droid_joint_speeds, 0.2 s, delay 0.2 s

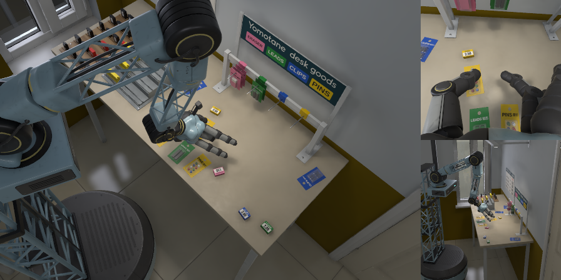R joints 12 59 10 137 -11 -61 71, 624 39 930, 72 18 -67, 29 -96 5, 43, tips 0 -34 176, 30 125 156, 0 32 178, -30 125 157. Torso joints 706. Base. Camera 303 -620 2087, 23 45 -86, 92 -39 4

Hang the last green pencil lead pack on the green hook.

[-0.09, -0.16, -0.11, 0.12, 0.06, 0.76, -0.14, 0.72, 0.000, 0.000, 0.000, 0.000, 0.000, 0.000, 0.000, 0.000, 0.000, 0.000, 0.000, 0.000, 0.000, 0.000, 0.000, 0.00]
